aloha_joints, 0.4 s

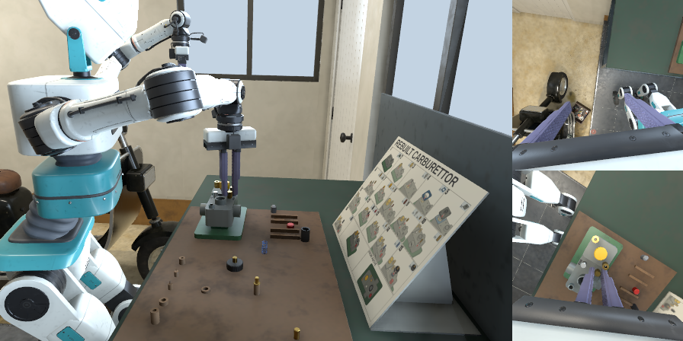R joints 110 36 -103 105 -74 85 -30, 435 -141 112, 0 0 -100, 99 12 0, 17. L joints 169 66 -136 98 -59 115 -153, 336 414 318, 0 0 -100, 0 -100 0, 128. Torso joints 299. Base. Camera 293 -1062 455, 21 93 -29, 98 -22 2
[2.956, 1.145, -2.377, 1.704, -1.027, 2.013, -2.677, 1.00, 1.923, 0.628, -1.794, 1.832, -1.300, 1.489, -0.529, 0.13, 0.299, 0.000, 0.000, 0.000]

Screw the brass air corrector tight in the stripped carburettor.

[2.956, 1.145, -2.377, 1.704, -1.027, 2.013, -2.677, 1.00, 1.923, 0.629, -1.794, 1.833, -1.300, 1.489, -0.530, 0.00, 0.299, 0.000, 0.000, 0.000]
